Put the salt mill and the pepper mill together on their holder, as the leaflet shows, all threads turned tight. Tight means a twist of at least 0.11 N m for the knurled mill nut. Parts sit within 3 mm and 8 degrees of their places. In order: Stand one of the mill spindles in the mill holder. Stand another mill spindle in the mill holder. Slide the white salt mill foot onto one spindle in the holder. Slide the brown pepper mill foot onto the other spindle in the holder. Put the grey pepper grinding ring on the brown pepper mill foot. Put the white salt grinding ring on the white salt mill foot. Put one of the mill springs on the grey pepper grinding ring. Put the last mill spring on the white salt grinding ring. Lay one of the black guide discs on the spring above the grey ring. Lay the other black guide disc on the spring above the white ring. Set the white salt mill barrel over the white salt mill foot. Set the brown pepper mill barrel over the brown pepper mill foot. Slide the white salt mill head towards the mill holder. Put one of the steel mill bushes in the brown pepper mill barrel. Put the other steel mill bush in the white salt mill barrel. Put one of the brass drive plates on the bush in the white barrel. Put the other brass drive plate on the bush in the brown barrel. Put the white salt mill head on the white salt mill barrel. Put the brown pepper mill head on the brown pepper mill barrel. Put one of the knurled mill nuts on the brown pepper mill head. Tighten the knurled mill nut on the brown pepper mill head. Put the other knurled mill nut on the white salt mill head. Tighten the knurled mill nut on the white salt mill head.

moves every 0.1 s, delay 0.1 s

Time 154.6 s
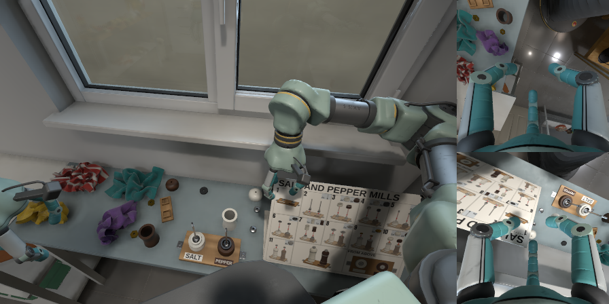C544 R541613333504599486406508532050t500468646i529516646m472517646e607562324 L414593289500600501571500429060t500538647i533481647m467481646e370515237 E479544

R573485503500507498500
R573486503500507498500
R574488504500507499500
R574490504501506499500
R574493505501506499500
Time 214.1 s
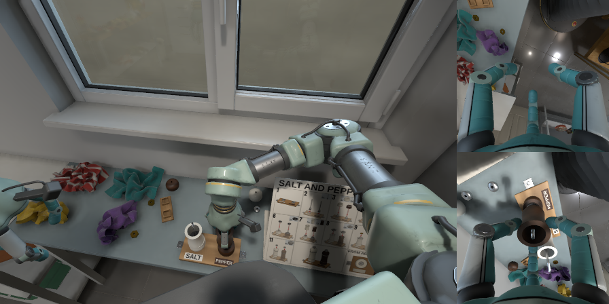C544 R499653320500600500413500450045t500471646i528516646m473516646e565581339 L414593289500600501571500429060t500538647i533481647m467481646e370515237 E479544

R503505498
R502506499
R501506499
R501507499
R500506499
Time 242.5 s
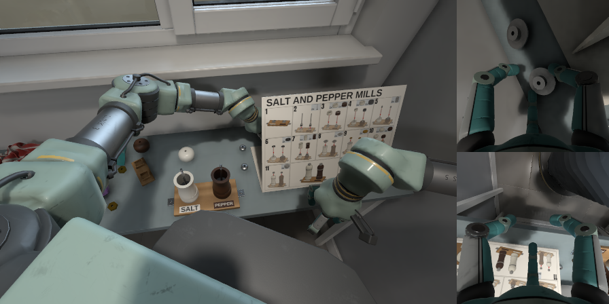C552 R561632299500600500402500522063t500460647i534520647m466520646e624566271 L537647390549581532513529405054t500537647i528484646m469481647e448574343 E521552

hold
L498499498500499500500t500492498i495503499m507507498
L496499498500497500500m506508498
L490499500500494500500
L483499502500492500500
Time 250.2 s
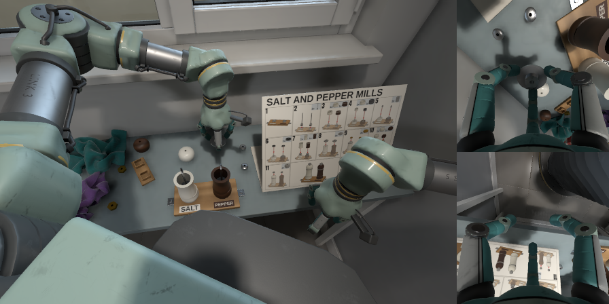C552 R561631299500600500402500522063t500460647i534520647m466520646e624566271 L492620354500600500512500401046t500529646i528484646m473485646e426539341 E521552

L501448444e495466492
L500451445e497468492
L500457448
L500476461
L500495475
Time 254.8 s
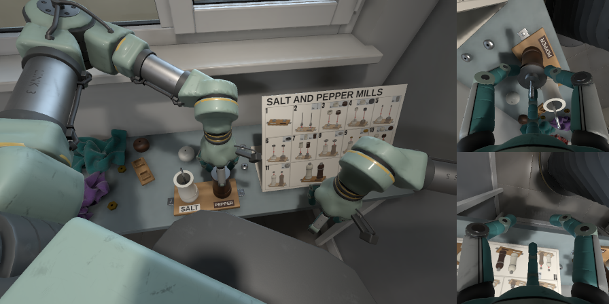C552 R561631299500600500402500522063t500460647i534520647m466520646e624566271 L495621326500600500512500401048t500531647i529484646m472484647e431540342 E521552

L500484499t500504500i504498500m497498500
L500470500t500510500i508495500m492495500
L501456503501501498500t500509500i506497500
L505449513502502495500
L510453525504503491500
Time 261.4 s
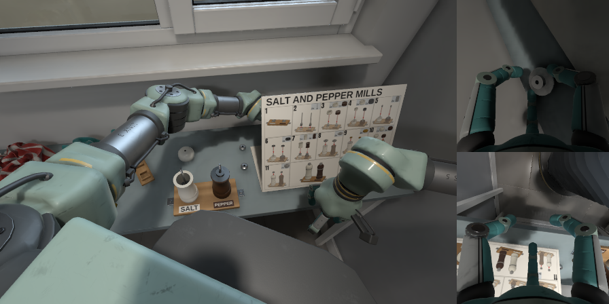C552 R561631299500600500402500522063t500460647i534520647m466520646e624566271 L554647394563570534510536407049t500535647i523487645m470481646e462578341 E521552

L457499498500486500500
L453499496500485500500
L450498496500486500500
L448498495500487500500m505510498
L446498495500489500500
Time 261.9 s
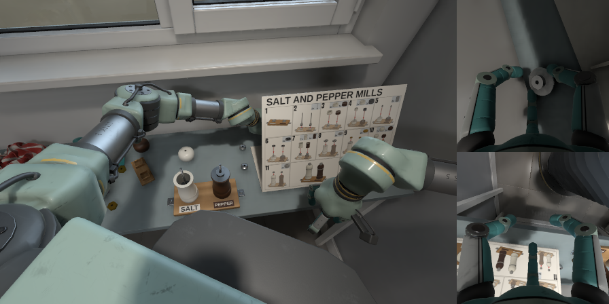C552 R561631299500600500402500522063t500460647i534520647m466520646e624566271 L537647394556570544527536410049t500535647i523487645m470481646e444580341 E521552

L444499494500492500500
L443499493
L443499492
L443499491
L444499488500502500500
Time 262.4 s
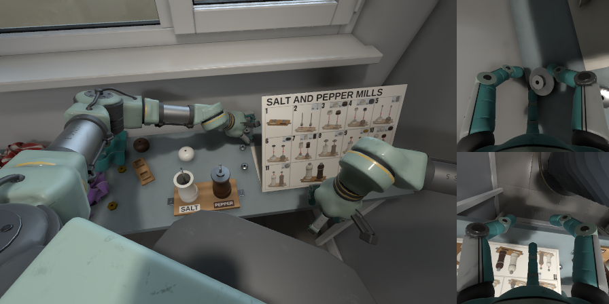C552 R561631299500600500402500522063t500460647i534520647m466520646e624566271 L515647391552570548533536413050t500535647i523487645m469482646e424579336 E521552

L448499483500506500500
L453499477500510500500
L462499472500512500500
L472499469500514500500
L483499467500515500500
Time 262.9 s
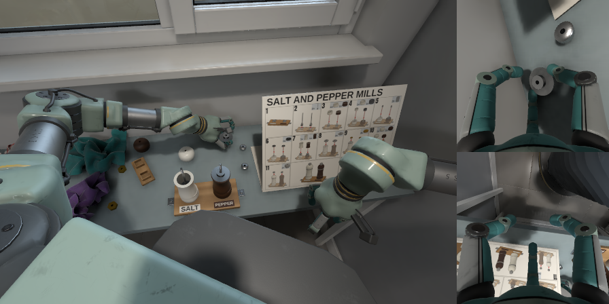C552 R561631299500600500402500522063t500460647i534520647m466520646e625566271 L497647383558570542522536409050t500535647i523487645m469482646e406574330 E521552

L489499468500515500500e486482496
L493499469500514500500e491481499
L494499472500513500500e495482501
L496499477500510500500
L497499484500507500500
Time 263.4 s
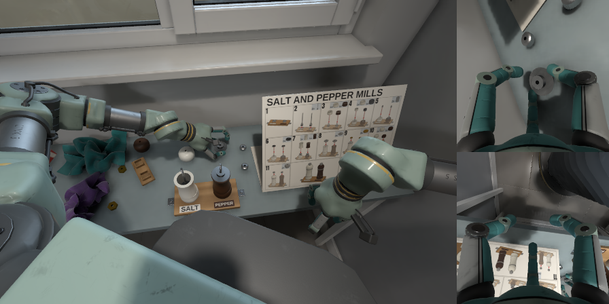C552 R561632299500600500402500522063t500460647i534520647m466520646e624566271 L494647371565570530505536407050t500535647i523487645m469482646e401568328 E521552

L499499490
hold
L501498497
hold
hold
hold
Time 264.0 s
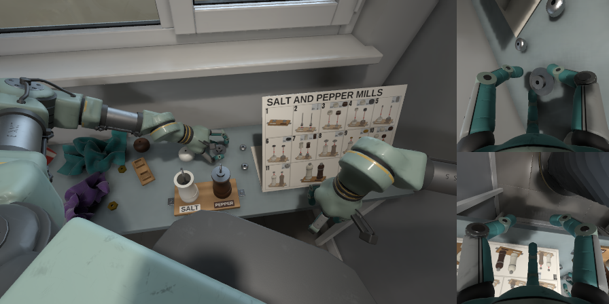C552 R561632299500600500402500522063t500460647i534520647m466520646e625566271 L493647369566570528502536407050t500535647i523487645m469482646e401567328 E521552

hold
L502499499
L503499499
hold
hold
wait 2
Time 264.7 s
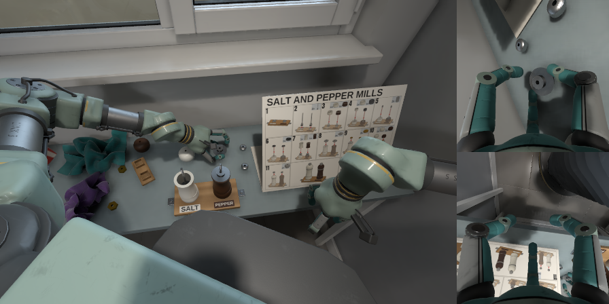C552 R561632299500600500402500522063t500460647i534520647m466520646e624566271 L494647369566570528502536407050t500535647i523487645m469482646e401567328 E521552

Lt500496499m503505499
L500498498t500499500m500501500
L500497498t500501500i501499500m499499500
L500496499t500503500i503498500m498499500
L501492499500500501500t500504500i504498500m497499500
L501487499498500502500t500507500i510494501m494497500
L502484499495498507500t500510500i514492502m491495500
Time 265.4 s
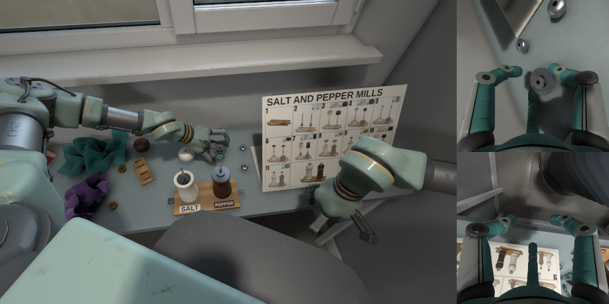C552 R561632299500600500402500522063t500460647i534520647m466520646e625566271 L494646369565570528501536407056t500539647i526485645m466480647e401565329 E521552

L502484499491497513500i513492502m493496500
L502485498489495517500t500505500i509495501m496498500
L501485498488495519500
L500485498488494520500i502499500
L500485498488494521500
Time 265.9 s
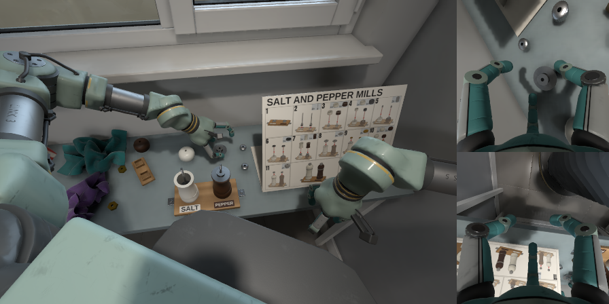C552 R561632299500600500402500522063t500460647i534520647m466520646e624566271 L494641369550584521501524403078t500548647i540477647m459476647e409553335 E521552

L499486498488494521500
L499488498489494521500e538481515
L500493498489493521500e540486514
L501498498490493521500e544492514
L502502498490493521500
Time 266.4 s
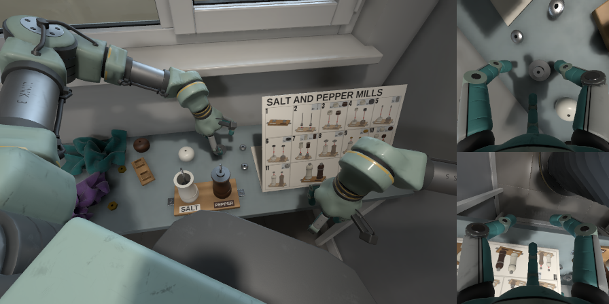C552 R561631299500600500402500522063t500460647i534520647m466520646e624566271 L492637368519598508506507400079t500548647i541477647m459476647e424544341 E521552

L502506499491494519500
L501509499494496514500
L500512499497497509500
L500509498
hold
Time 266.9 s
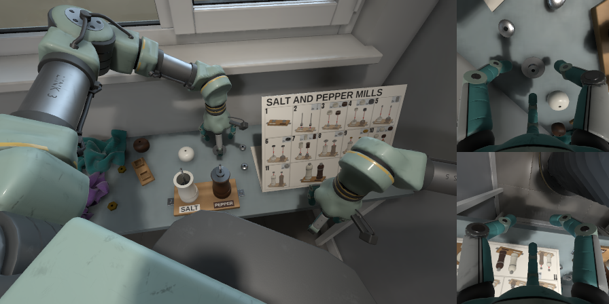C552 R561632299500600500402500522063t500460647i534520647m466520646e624566271 L492641368501600500511500401079t500548647i541477647m459476647e436544344 E521552

hold
hold
L500499499
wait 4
L499499499
hold
hold
L498507499499500500500t500495500i496502500m504503500
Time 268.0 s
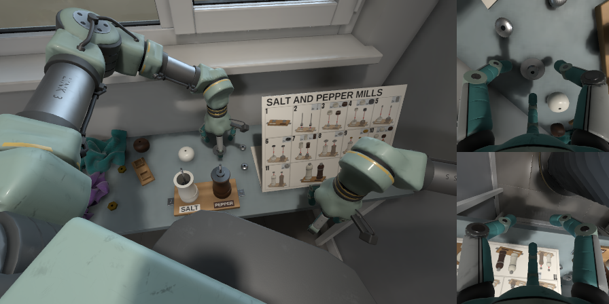C552 R561632299500600500402500522063t500460647i534520647m466520646e624566271 L492642368500600500511500401079t500548647i541477647m459476647e437545344 E521552

L498516499
L498522499t500495500i496502500m504503500
L499521500t500495500i496503500m504502500
L500514500t500494500i496503500m505502500
L500507499t500494500i496503500m505502500
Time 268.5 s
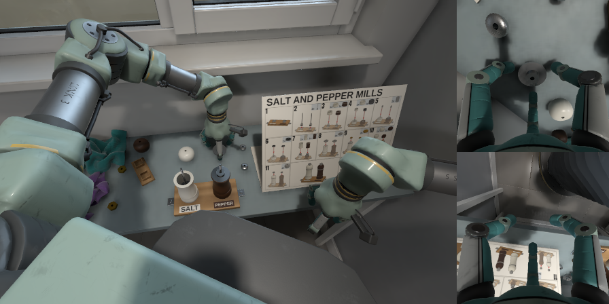C552 R561632299500600500402500522063t500460647i534520647m466520646e624566271 L492649368500600499511499401066t500540647i535480647m464480647e438550344 E521552

Lt500494500i495502500m505502500
Lt500494500i495502500m504503500
Lt500494500i495502500m504503500
Lt500494500i495503500m504503500
Lt500494500i495503500m505503500
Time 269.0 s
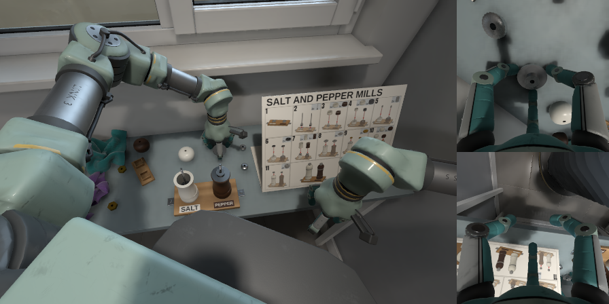C552 R561632299500600500402500522063t500460647i534520647m466520646e624566271 L492650368500600499511499401050t500531647i529483647m471483647e438550345 E521552

Lt500498500i495503500m505502500
Lt500497499i497502499m503501499
Lt500493497i492505497m507504497
Lt500489496i488507495m512507495
Lt500489496i486508495m513508495
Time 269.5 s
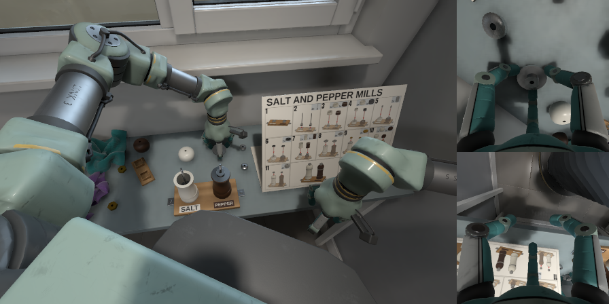C552 R561632299500600500402500522063t500460647i534520647m466520646e624566271 L492650368500600499511499401046t500529647i528484647m472484646e438550345 E521552

Li487508495
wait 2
L500490498
L500479496501500501500
L495464489e488478497
L489452480e476475494
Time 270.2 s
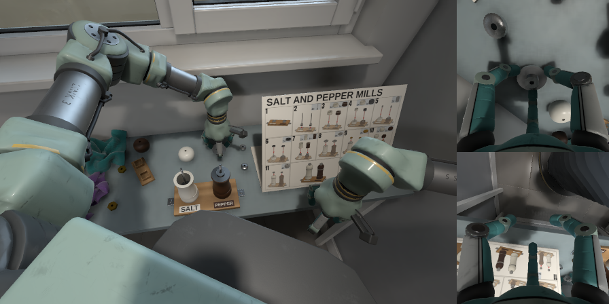C552 R561632299500600500402500522063t500460647i534520647m466520646e624566271 L492647368500600500512500401046t500529647i527484646m473484646e437547344 E521552

L482447470500500500500
L477447462
L474450457
L473451454
L472453453
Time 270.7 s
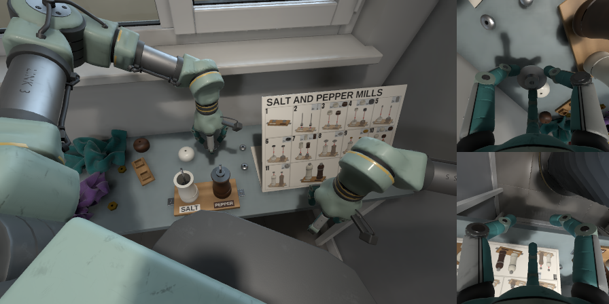C552 R561632299500600500402500522063t500460647i534520647m466520646e624566271 L484627355500600500511500401046t500529647i527484646m473484646e421535339 E521552

L472453453
L472454453
L472454453
L472458453
L474465456
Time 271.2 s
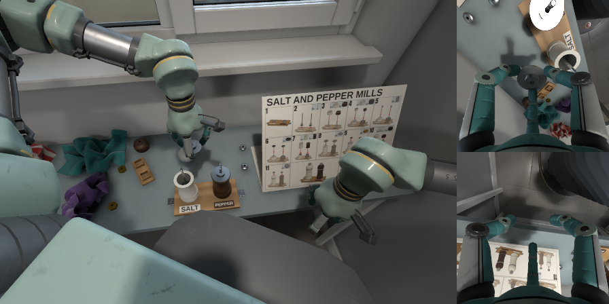C552 R561632299500600500402500522063t500460647i534520647m466520646e624566271 L473608337500600500512500401046t500529647i527484646m473484646e405525328 E521552

L481482468
L489498481e489509495
L496506492
hold
hold
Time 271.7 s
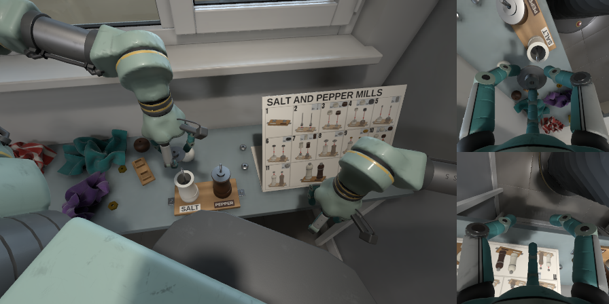C552 R561632300500600500402500522063t500460647i534520647m466520646e625566271 L467604327500600500512500401046t500529647i527484646m473484646e400527325 E521552

hold
hold
hold
hold
Li487507496m512508496
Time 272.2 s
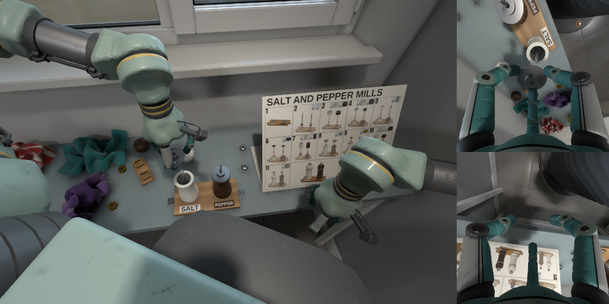C552 R561632299500600500402500522063t500460647i534520647m466520646e625566271 L467604327500600500512500401046t500529647i527484646m473484646e399527325 E521552

hold
hold
hold
L505500492
L509503487
L511509485
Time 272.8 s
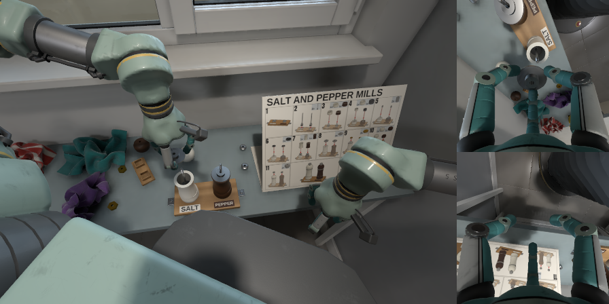C552 R561632299500600500402500522063t500460647i534520647m466520646e625566271 L468604326500600500511500401046t500529647i527484647m472484646e401527326 E521552

L509513487
L506514491
L503511495
hold
hold
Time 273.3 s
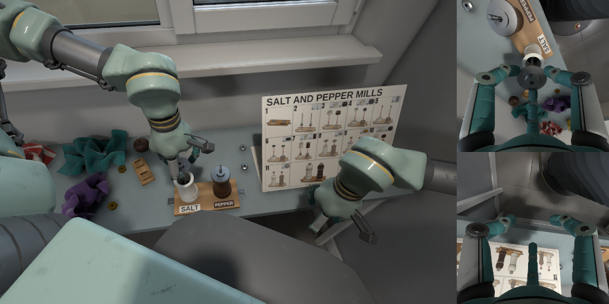C552 R561632299500600500402500522063t500460647i534520647m466520646e624566271 L470609322500600500511500401046t500529647i527484647m472484646e404529329 E521552

L500500499
hold
L500499499
hold
L500503498
L499511498
L499521498
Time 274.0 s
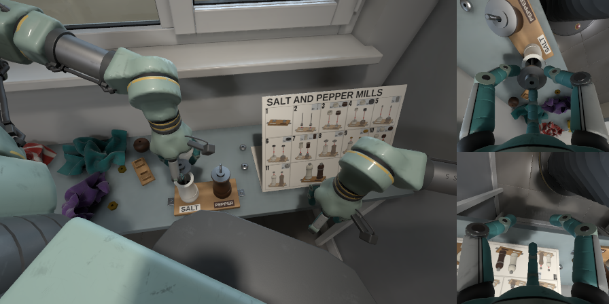C552 R561632299500600500402500522063t500460647i534520647m466520646e624566271 L470611322500600500512500401046t500529647i527484647m472484646e404530329 E521552

L499528498
L499529498
L499523498
L500515498
hold
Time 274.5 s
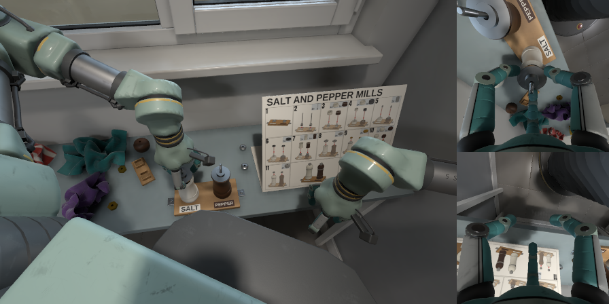C552 R561632299500600500402500522063t500460647i534520647m466520646e624566271 L470621322500600500511500401046t500529647i527484647m472484646e406536332 E521552

hold
L500499499
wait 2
Lt500495499i493504498m507503498
L500498499t500499500i499500500m501500500
L500497499t500502500i501499500m499499500
L500495499t500503500i502499500m497499500
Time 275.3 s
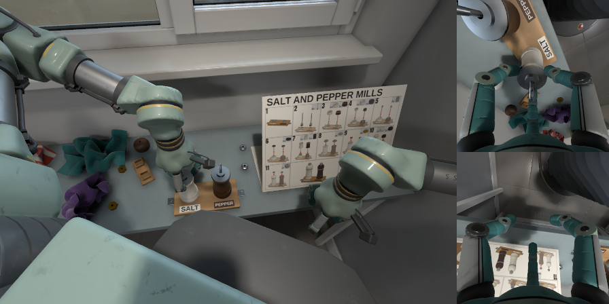C552 R561632299500600500402500522063t500460647i534520647m466520646e624566271 L470622322500600500512500401049t500531647i529482647m471483647e406537332 E521552

L500489499t500504500i503498500m497499500
L497482499t500509500i507497500m493496500
L483479500501504499500i506497500m495497500
L466482501501507498500e452506467
L449495505499511497500e435524452
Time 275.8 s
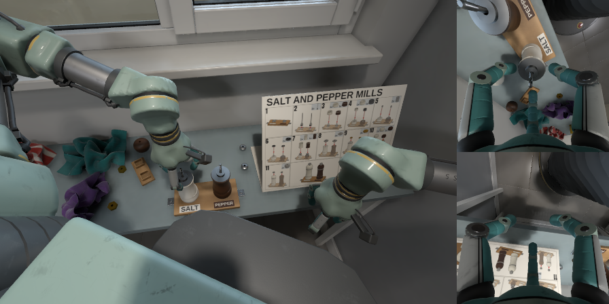C552 R561632299500600500402500522063t500460647i534520647m466520646e624566271 L465616322501600500508500400064t500539647i535480647m465480647e399535327 E521552

L439510509498514498500e433538445
L435524506498517499500e441542442
L435533499499520501500i500501500e451539443
L438538489500522503500e459533444
L442541482501524504500
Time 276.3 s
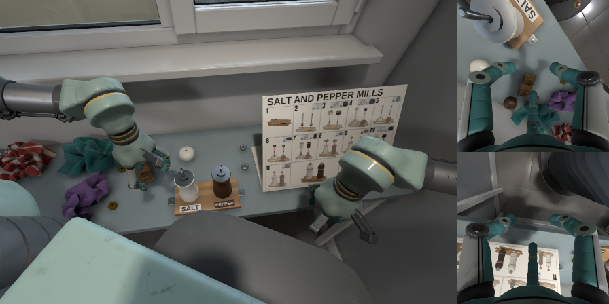C552 R561631299500600500402500522063t500460647i534520647m466520646e625566271 L441625324502600498485498401065t500540647i535480647m465480647e375550303 E521552

L445543476502525504500e471522447
L448541475502524504500e477513450
L457531479502520503500e483505460
L468518486501514502500e488499471
L478509492501510501500e492496480
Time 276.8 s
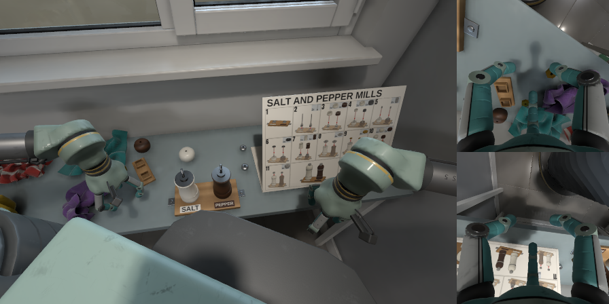C552 R561632300500600500402500522063t500460647i534520647m466520646e625566271 L421641316498600500455499410065t500540647i535480647m465480647e366556284 E521552

L482505495501508500500e495495485
L484504496500507499500e495492487
Re500501500 L483504495500507499500e497487490
Re500501500 L484504496500506499500e499482497
L486506498500506499500e502479503
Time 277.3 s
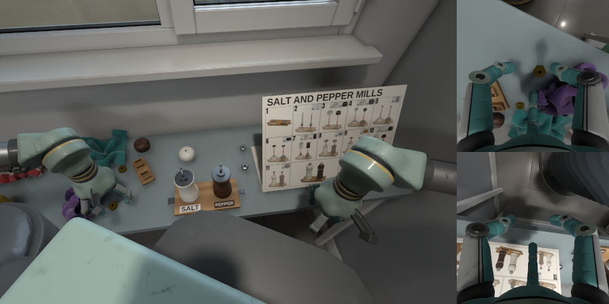C552 R561632300500600500402500522063t500460647i534520647m466520646e625566271 L414643314499600500447500415065t500540647i535480647m465480647e364552278 E521552

L491506500e502482507
L495504500500503499500
hold
hold
hold
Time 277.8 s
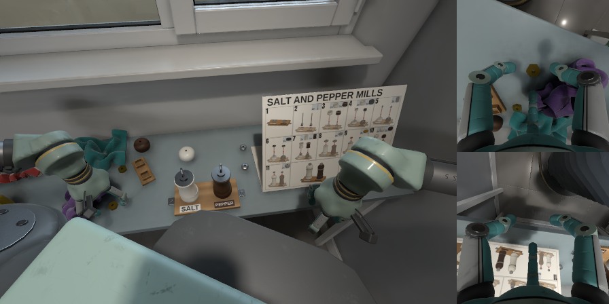C552 R561632300500600500402500522063t500460647i534520647m466520646e625566271 L412645314500600500444500417065t500540647i535480647m465480647e365547279 E521552

hold
hold
hold
hold
hold
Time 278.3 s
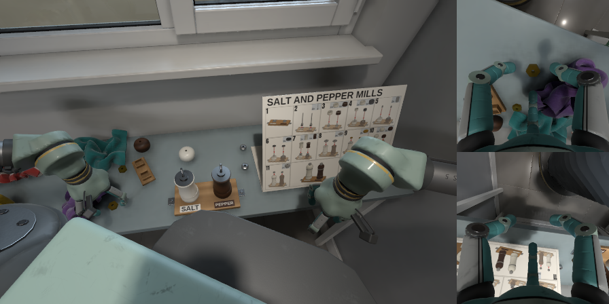C552 R561632300500600500402500522063t500460647i534520647m466520646e625566271 L412645314500600500444500417065t500540647i535480647m465480647e365547279 E521552

L502498499
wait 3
L500499499
hold
hold
L500501498t500491500i492504500m507504500
L500503498t500487500i489506500m510506500
L500505498500499500500t500487500i489506500m511506500
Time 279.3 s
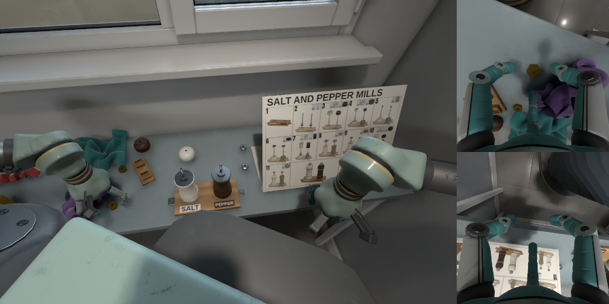C552 R561632300500600500402500522063t500460647i534520647m466520646e625566271 L412645314500600500444500417058t500536647i532482647m468481647e365547279 E521552

L500505498t500494500i495503500m505502500
L500506498t500497500i496502500m505502500
L500506498t500496499i495503499m504502499
L500505498t500499500i498501500m502502500
L500504499m501501500
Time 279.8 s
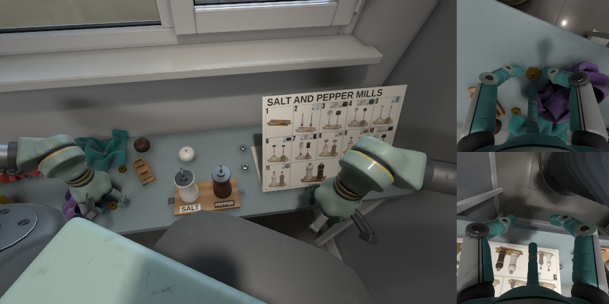C552 R561632300500600500402500522063t500460647i534520647m466520646e625566271 L412648314500600500445500417036t500525647i522487647m477487646e365548281 E521552

L500503499
L500503499t500501500
L500503499
L500503499
hold
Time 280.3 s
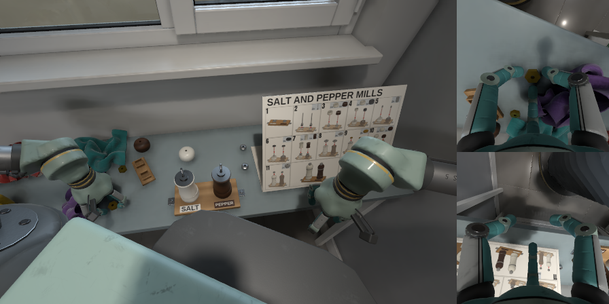C552 R561632300500600500402500522063t500460647i534520647m466520646e625566271 L412650314500600500445500417036t500526647i522487647m478487647e365549282 E521552

hold
hold
Lt500495500i495502500m504502500
hold
Lt500495500
Lt500495500i495503500m504503500
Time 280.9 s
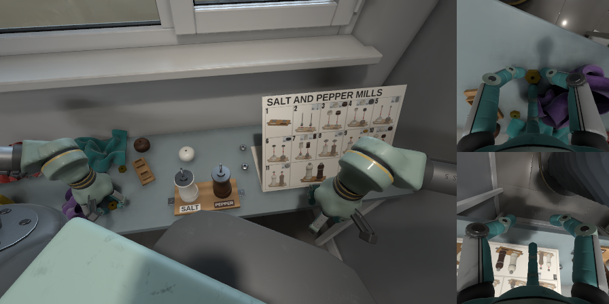C552 R561632300500600500402500522063t500460647i534520647m466520646e625566271 L411650314500600500445500417028t500522647i519489647m481489647e365549282 E521552

Lt500495500i496503500m504503500
Lt500495500i496503500m504503500
Lt500499500i498502500m505502500
Lt500496498i495503498m505502498
Lt500492497i491506496m509505496
Lt500490496i488507494m511506494
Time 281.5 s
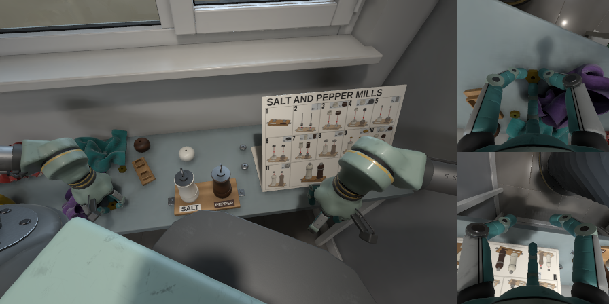C552 R561632300500600500402500522063t500460647i534520647m466520646e625566271 L411650314500600500445500417022t500519647i516491647m484491647e365549282 E521552

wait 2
L501492498i489506495
L501482498500499500500
L501468498
L500458499500498500500e498475487
L500451499500498500500e502460492
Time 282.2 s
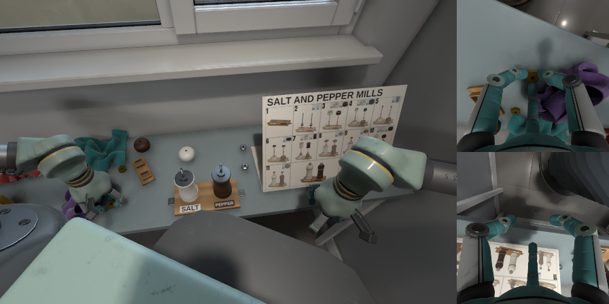C552 R561632300500600500402500522063t500460647i534520647m466520646e625566271 L412644314500600500446500416020t500518647i516491647m485491646e365545278 E521552

L500444498500497500500e507446494
L501438499e513433495
L505433500500497500500e520424495
L510430501e531414498
L520430502500497500500e536420500
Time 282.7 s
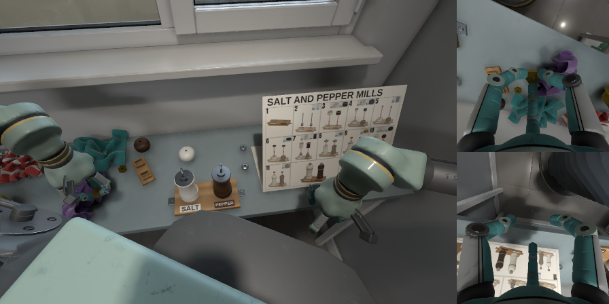C552 R561632300500600500402500522063t500460647i534520647m466520646e625566271 L412621314500600500449500414020t500518647i516491647m485491646e370518275 E521552

L529432504501497500500e542425503
L539438506501497500500e538442506
L546443507500497500500e533458510
L552449507500497499500e528471514
L556454508500497499500e524482521
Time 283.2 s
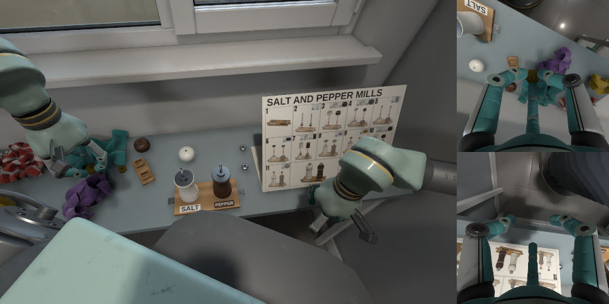C552 R561632300500600500402500522063t500460647i534520647m466520646e625566271 L427594317499600500453500412020t500518647i516491647m485491646e384495277 E521552

L560460508500497499500e523489531
L564467509500497499500e526493541
L567477510500496499500e533495551
L569489511500496499500e540499558
L564510510500496499500e543507564
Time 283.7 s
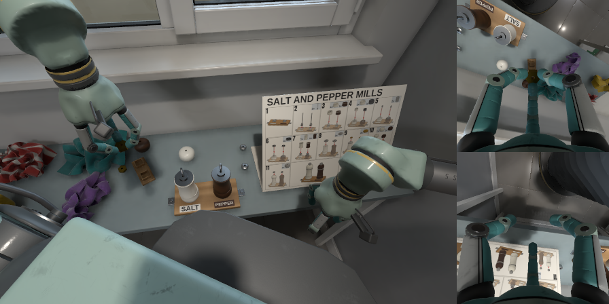C552 R561631300500600500402500522063t500460647i534520647m466520646e625566271 L449582321499600500457499410020t500518647i516491647m485491646e397490293 E521552

L556529508500496499500e543518567
L540546505500496498500e532532565
L524555503501496498500e524537556
L511550501e516533542
L503538500
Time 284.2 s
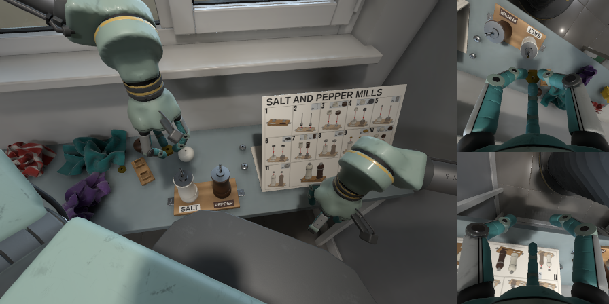C552 R561632299500600500402500522063t500460647i534520647m466520646e624566271 L467596323499600500461499408020t500518647i516491647m485491646e410499317 E521552

L501522499
hold
hold
hold
hold
